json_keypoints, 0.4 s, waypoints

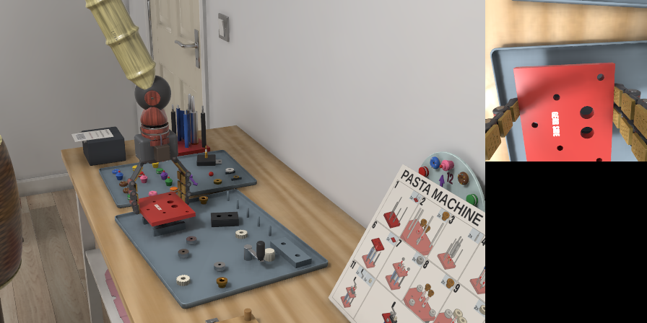R 472 -251 52, 0 0 -100, 99 -14 0, 107. Base. Camera -209 -1566 745, 54 76 -37, 81 -58 -1
{"arm": {"points": [471.6, -250.7, 172.4, 408.6, -241.4, 52.4, 534.7, -259.8, 52.5]}, "base": [0.0, 0.0, 0.000]}

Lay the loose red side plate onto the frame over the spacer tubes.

{"arm": {"points": [547.9, -148.7, 263.5, 488.8, -139.2, 143.8, 606.2, -157.6, 143.3]}, "base": [0.1, 0.0, 0.000]}
